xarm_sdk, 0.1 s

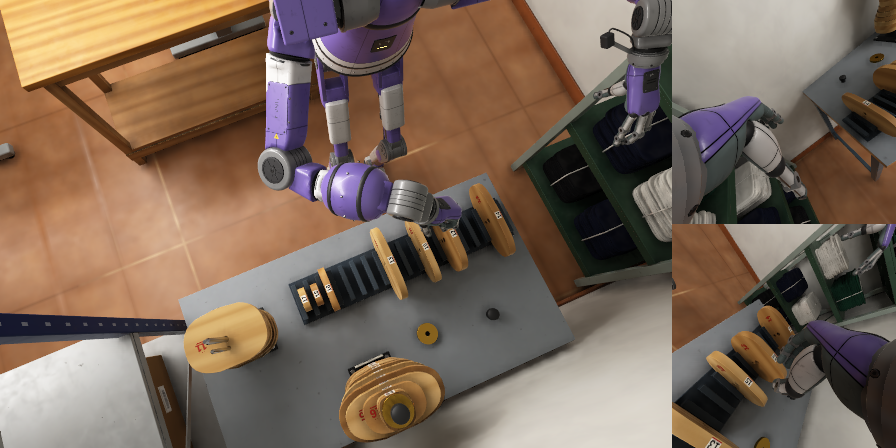R 479 4 211, 37 -3 -93, -22 97 -11, 25, tips 15 27 124, 24 67 125, 6 67 125, -10 41 66. L 366 428 323, 0 0 -100, -100 0 0, 96, tips 15 12 123, 21 -106 124, 4 -106 125, -13 -107 122. Base. Camera 630 -283 1187, -23 6 -97, 28 96 0
right.set_servo_cartesian([479.4, 4.2, 211.4, -173.0, 20.5, -164.9])
right.set_gripper_position(223)
right.move_thumb(14.9, 26.9, 124.1)
right.move_index(23.6, 67.0, 125.0)
right.move_middle(6.3, 67.3, 125.0)
right.move_ring(-10.1, 40.6, 66.3)
left.set_servo_cartesian([365.7, 427.9, 322.8, 180.0, 0.0, -90.0])
left.set_gripper_position(850)
left.move_thumb(15.0, 12.0, 123.1)
left.move_index(21.1, -105.7, 124.2)
left.move_middle(4.0, -106.2, 125.3)
left.move_ring(-12.5, -106.9, 121.5)
base.move(0.0, 0.0, 0.0)

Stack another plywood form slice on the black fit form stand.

right.set_servo_cartesian([481.5, 52.9, 198.9, -179.0, 16.1, -171.8])
right.set_gripper_position(222)
right.move_thumb(15.3, 26.8, 123.7)
right.move_index(23.6, 67.2, 125.0)
right.move_middle(6.3, 67.4, 125.1)
right.move_ring(-10.1, 40.6, 66.4)
left.set_servo_cartesian([365.5, 427.9, 322.8, 180.0, -0.1, -90.0])
